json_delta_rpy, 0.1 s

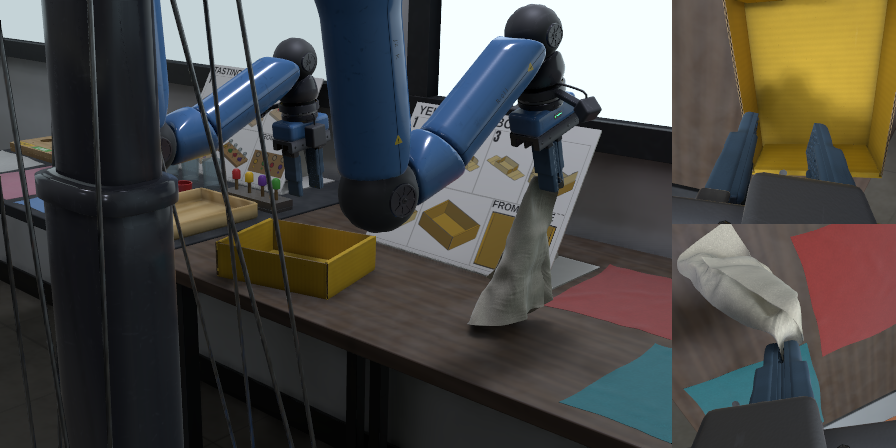R 445 -272 243, 30 -3 -95, 95 -9 30, 2. L 410 192 161, 10 -1 -99, -99 1 -11, 40. Base. Camera -687 -894 553, 70 65 -29, 68 -73 1

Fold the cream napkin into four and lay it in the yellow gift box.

{"right": {"position": {"x": 1.6, "y": 8.4, "z": 10.4}, "rotation": {"roll": -0.4, "pitch": -1.6, "yaw": 0.0}, "grip": 0.01}}
